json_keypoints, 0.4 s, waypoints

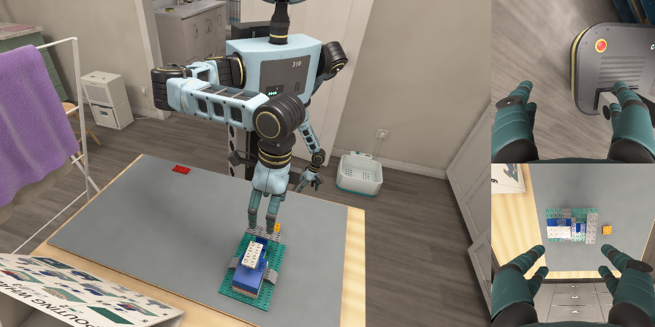R 554 -302 1069, 0 0 -100, -70 71 -1, 80, tips 19 -48 131, 19 48 131, -19 48 131, -19 -47 131. L 59 268 468, 0 -18 -98, 0 -98 18, 112, tips 19 66 131, 19 -66 131, -19 -66 131, -19 66 131. Base. Camera 876 -520 1499, -70 35 -62, 43 90 3
{"right": {"points": [553.4, -301.1, 1188.7, 588.7, -337.2, 1069.0, 519.0, -265.9, 1068.4], "thumb": [18.6, -47.9, 131.1], "index": [18.6, 48.0, 131.3], "middle": [-18.6, 47.8, 131.3], "ring": [-18.6, -47.4, 131.3]}, "left": {"points": [59.3, 289.0, 586.2, 59.2, 203.1, 479.6, 58.9, 332.8, 456.6], "thumb": [18.6, 66.1, 131.1], "index": [18.6, -66.1, 131.1], "middle": [-18.6, -66.1, 131.1], "ring": [-18.6, 66.1, 131.1]}, "base": [0.0, 0.0, 0.000]}

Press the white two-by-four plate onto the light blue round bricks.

{"done": true}
